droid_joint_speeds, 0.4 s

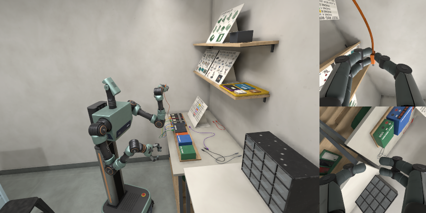R joints 7 0 134 38 -98 -55, 482 -96 1020, 52 61 -60, 1 70 71, 24, tips 0 -21 130, 12 20 131, -12 20 131. L joints 54 9 128 -88 -99 -121, 348 494 1386, -8 99 -6, -87 -4 48, 3, tips 0 11 145, 12 -9 146, -12 -9 147. Torso joints 701. Base. Camera 909 -1062 1800, -35 87 -35, 93 35 -8

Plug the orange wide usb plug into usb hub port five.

[0.00, 0.00, 0.00, 0.00, 0.00, 0.00, 0.81, 0.000, 0.000, 0.000, 0.000, 0.000, 0.000, 0.000, 0.000, 0.000, -0.14, 0.01, 0.12, -0.05, -0.03, -0.15, 1.00, 0.000, 0.000, 0.000, 0.000, 0.000, 0.000, 0.000, 0.000, 0.000, 0.000, 0.000, 0.000, 0.000]
